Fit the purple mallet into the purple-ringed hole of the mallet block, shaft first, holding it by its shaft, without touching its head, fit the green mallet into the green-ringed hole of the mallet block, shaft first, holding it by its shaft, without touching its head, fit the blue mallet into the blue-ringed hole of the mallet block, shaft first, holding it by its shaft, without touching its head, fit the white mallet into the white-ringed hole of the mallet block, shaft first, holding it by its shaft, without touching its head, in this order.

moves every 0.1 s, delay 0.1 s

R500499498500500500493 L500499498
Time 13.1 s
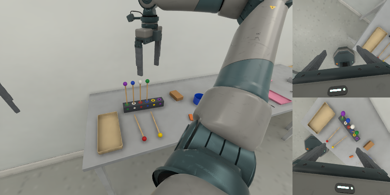C537 R503563388500600500556500583128e583501356 L389568307500600500556500583128e375515224

R498502499501501501500
R493507500502504502483
R485517502504508504500
R476527504506512507480
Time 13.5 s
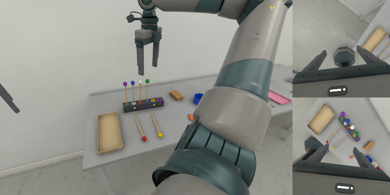C537 R502564388499600501557500582104e583501356 L389568307500600500556500583128e375515224

R469536506508515509500
R464542508509518510480
R462545508510520511500
R461547509511521511480
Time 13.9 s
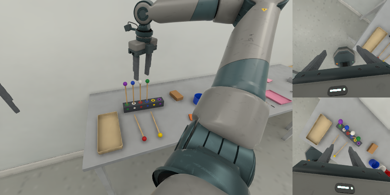C537 R493576391492599510570499572063e581503359 L389568307500600500556500583128e375515224

R462548509512521511500
R463549509513520510491
R465550509514520509500
R467551509514520508500
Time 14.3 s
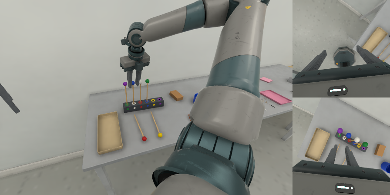C537 R480593395486595527586498552034e570501363 L389568307500600500556500583128e375515224

R471551509514520508500
R475550508513519507500
R481545506512516507500 L501499499
R488536504509512505500
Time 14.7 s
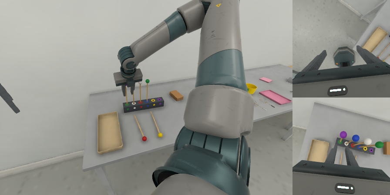C537 R473607398487590541594498534034e556500368 L389568307500600500556500583128e376515224

R494523502506508504500
R498512500
R499504499502502502500
hold
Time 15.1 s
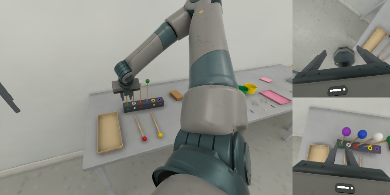C537 R471614398487587548597500526034e547504372 L389568307500600500556500583128e376515224

hold
hold
R500499500
R499503506
R497507514
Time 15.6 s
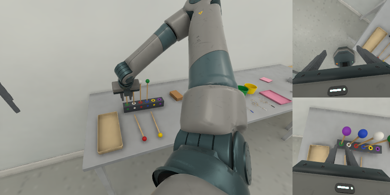C537 R471615399487587548597500525034e547505373 L389568307500600500556500583128e376515224

R495511521
R494513525500500500490
R494512525
R495509521
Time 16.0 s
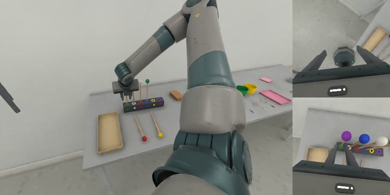C537 R469618405487587548597500525023e544508375 L389568307500600500556500583128e376515224

R497505513
R499502506
hold
R500499500501500500476
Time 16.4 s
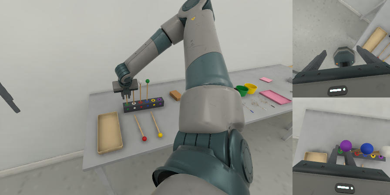C537 R468621410487587548597500525024e543509375 L389568307500600500556500583128e376515224

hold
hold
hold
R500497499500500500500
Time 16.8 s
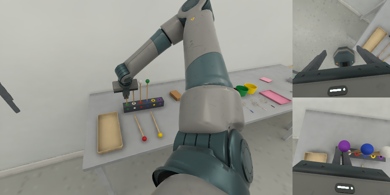C537 R468621410487586549597500525006e543509375 L389568307500600500556500583128e376515224

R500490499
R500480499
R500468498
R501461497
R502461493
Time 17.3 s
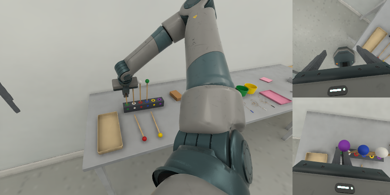C537 R468615410487586549597500525007e546505373 L389568307500600500556500583128e376515224

R504466488
R507476480
R512485473
R522492475
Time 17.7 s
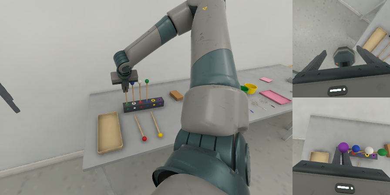C537 R469605406487586549597500525006e550500369 L389568307500600500556500583128e376515224

R534496482
R549498494e551510491
R560499504e561512485
R567499511e562505477
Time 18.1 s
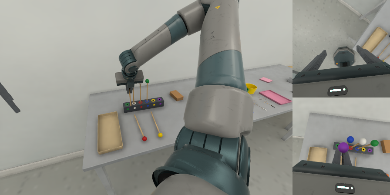C537 R480604402487586549597501526006e565503367 L389568307500600500556500583128e376515224

R571499514e558499470
R572499517e551491465
R572499520
R565498526
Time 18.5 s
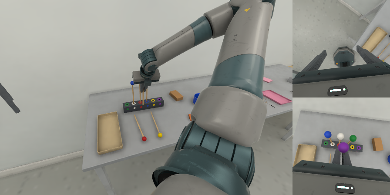C537 R497605406486586548597501526006e579503359 L389568307500600500556500583128e375515224

R557499532
R545499537
R535502538
R524504531
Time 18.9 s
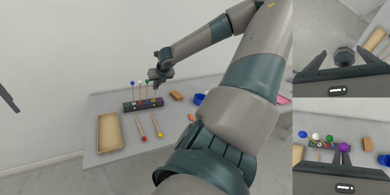C537 R517605417487587548597501526006e589499350 L389568307500600500556500583128e375515224

R515508521
R508510510
R504510504
R502507500
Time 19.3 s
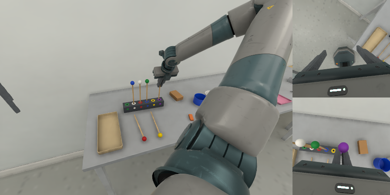C537 R522608424487587548597500525006e589501351 L389569307500600500556500583128e375515224

hold
hold
hold
hold
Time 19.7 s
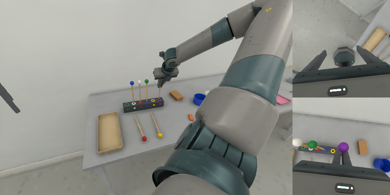C537 R522608425487586549597500525006e589502352 L389569307500600500556500583128e375515225

R500507500
R500509502
R500511503
R501513503
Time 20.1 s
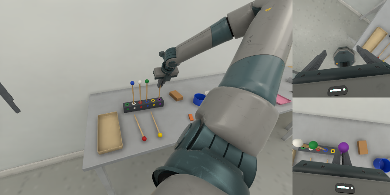C537 R522608425487586549597500525007e589502353 L389569307500600500556500583128e375515225

R501515501
R502515500
R502513499
R501498499
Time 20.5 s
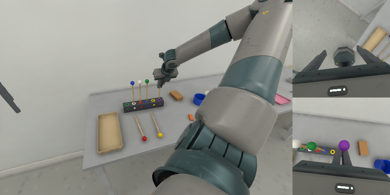C537 R521610426487586549597500526007e589504354 L389569307500600500556500583128e376515225

R501497500
hold
R500496499500500500500 L500499498
hold
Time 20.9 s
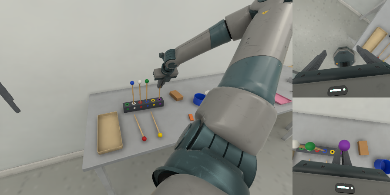C537 R522610426487587548597500525006e589503353 L389569307500600500556500583128e375515224

hold
hold
hold
hold
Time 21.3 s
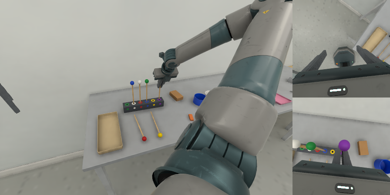C537 R521610425487586549597500525006e589503353 L389568307500600500556500583128e375515224

hold
hold
hold
hold
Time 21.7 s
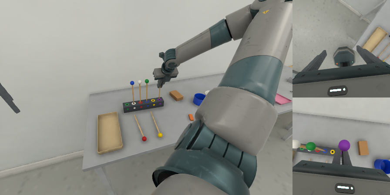C537 R521610425487586549597500525006e589503353 L389569307500600500556500583128e375515224

R500498500
R500496500
R501494499
R502495496
R502497494
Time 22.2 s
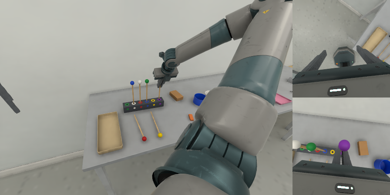C537 R522609426487586549597500525006e589503352 L389569307500600500556500583128e375515224

R502501494
R501504496
R501505497
R500506498
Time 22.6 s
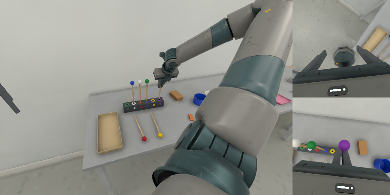C537 R522609425487586549597500525006e590503352 L389569307500600500556500583128e375515224

R500506498
R500506498
R500506498
R500506499
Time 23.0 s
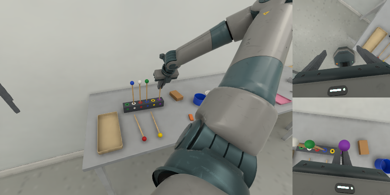C537 R522612424487586549597501525006e590505353 L389569307500600500556500583128e375515224

R500506499
R501506499
R501506499
R501506498
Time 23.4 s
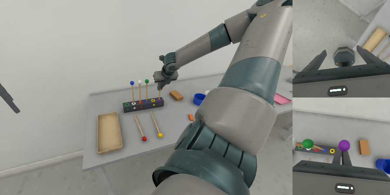C537 R522614425487586549597500525006e590506354 L389569307500600500556500583128e375515224

R500506498
R500506498
R500506499
R501506499
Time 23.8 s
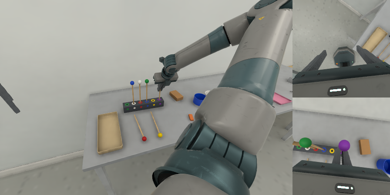C537 R522616424487586549597500526006e590508355 L389569307500600500556500583128e375515224

R501506499
R501506498
R500506498
R500505499
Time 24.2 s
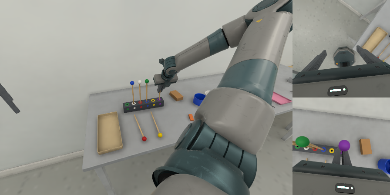C537 R522618424487586549597501525006e591510356 L389569307500600500556500583128e375515224

hold
hold
hold
hold
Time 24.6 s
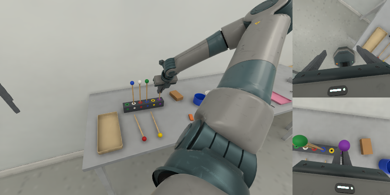C537 R522620425487586549597500525006e591511357 L389569307500600500556500583128e375515224

hold
hold
R501498498
R501498497
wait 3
R500498498500500499524
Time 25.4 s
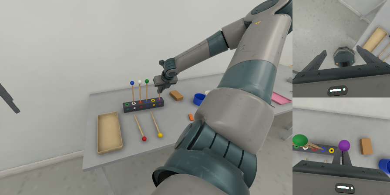C537 R522620424487586549597501525006e591511357 L389569307500600500556500583128e375515224

hold
hold
hold
hold
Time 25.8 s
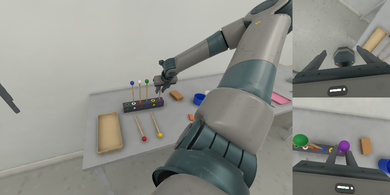C537 R522620424487586549597500525030e591511357 L389569307500600500556500583128e375515224

R501499495
R503499490
R505499483
R506498476
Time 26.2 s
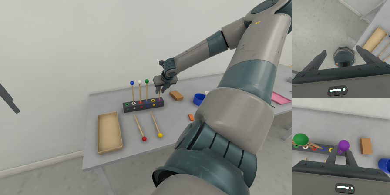C537 R522620423487586549597500525030e591510356 L389569307500600500556500583128e375515224

R504498472
R498499471
R485500472
R468501475
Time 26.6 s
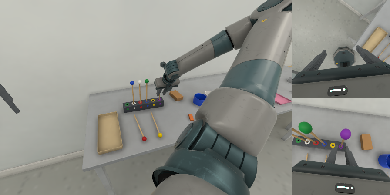C537 R523619416487586549597500526030e593509354 L389569307500600500556500583128e375515224

R454501478
R448500482e483538533
R453500488
R465499495
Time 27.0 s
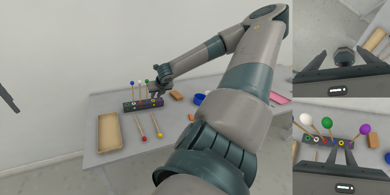C537 R510620409488586549597499525030e589519362 L389569307500600500556500583128e375515224

R479499499
hold
hold
hold
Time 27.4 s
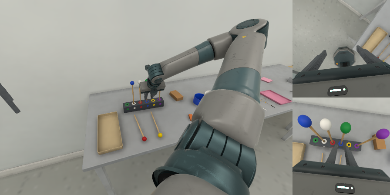C537 R503620408488586549597499525030e587524365 L389569307500600500556500583128e375515224

hold
hold
hold
R498499505
R497499511
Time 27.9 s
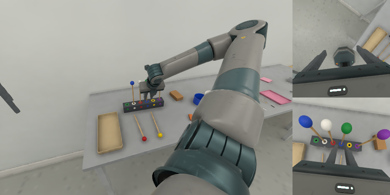C537 R503620409487586549597500525030e587525366 L389569307500600500556500583128e375515224

R495500518
R494500522500500500494
R495500522
R496499518
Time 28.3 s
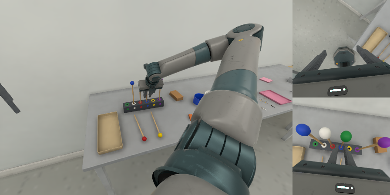C537 R501621414487586549597500525024e587527367 L389569307500600500556500583128e375515224

R498498512
hold
hold
R500499499500500500476
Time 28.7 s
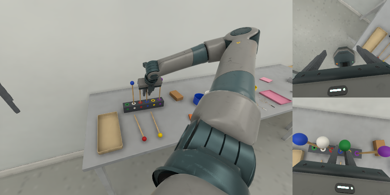C537 R500621418487586549597500525024e586530368 L389569307500600500556500583128e375515224

R500499499
hold
hold
R500497499
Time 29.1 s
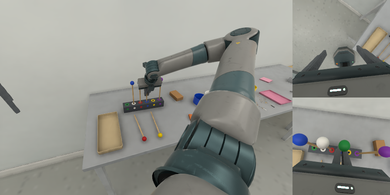C537 R500621418488587548597500525006e586530369 L389569307500600500556500583128e375515224

R500490499
R500480499
R500468498
R500461497
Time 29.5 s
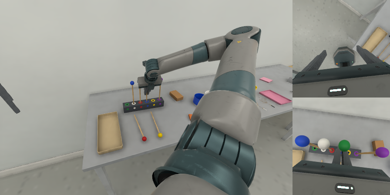C537 R500618418488587548597500525006e586529368 L389569307500600500556500583128e375515223

R501461494
R503466488e502475488
R504476479e503477488
R503485471
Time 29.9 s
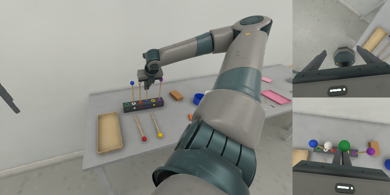C537 R500606416487586549597500525006e587519364 L389569307500600500556500583128e375515224

R494493467
R483496468
R471499474
R464499480
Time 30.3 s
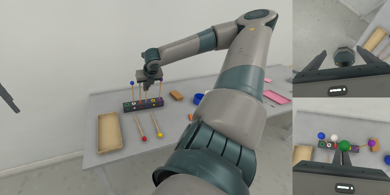C537 R497604407488586549597500525006e585519365 L389568307500600500556500583128e375515224

R461499485e462500522
R457499487e451482518
R452498487
R449499488
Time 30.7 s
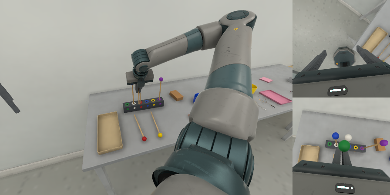C537 R486604403489587549597499525006e576518369 L389569307500600500556500583128e375515224

R451499495
R458500504
R468501517 L501499499
R479502524
